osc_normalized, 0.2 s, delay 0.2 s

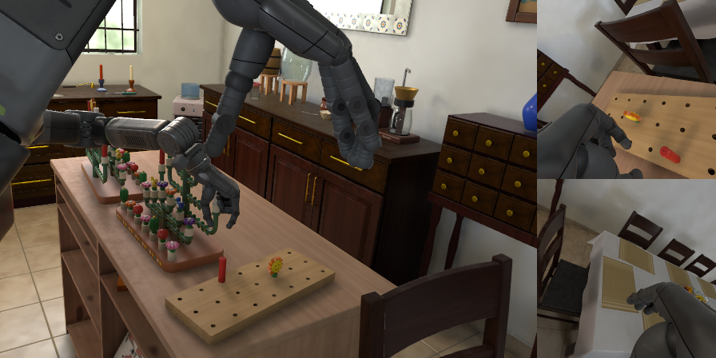R 440 -320 534, 0 0 -100, 100 0 0, 96, tips 15 -12 123, 21 106 124, 4 106 125, -13 107 122, -28 104 102. L 452 304 166, -1 0 -100, -99 15 1, 15, tips 15 -26 124, 15 -68 125, 6 -44 74, -10 -40 66, -22 -39 60. Base. Camera 352 -688 637, 19 92 -34, 98 -17 8

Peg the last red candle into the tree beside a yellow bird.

[0.000, 0.000, 0.000, 0.000, 0.000, 0.000, -1.00, 0.000, 0.000, 0.000, 0.000, 0.000, 0.000, 0.000, 0.000, 0.000, 0.000, 0.000, 0.000, 0.000, 0.000, 0.000, 0.010, -0.038, -0.098, 0.001, 0.007, -0.011, 0.68, 0.000, 0.000, 0.000, 0.000, 0.000, 0.000, 0.000, 0.000, 0.000, 0.000, 0.000, 0.000, 0.000, 0.000, 0.000, 0.000, 0.000, 0.000]
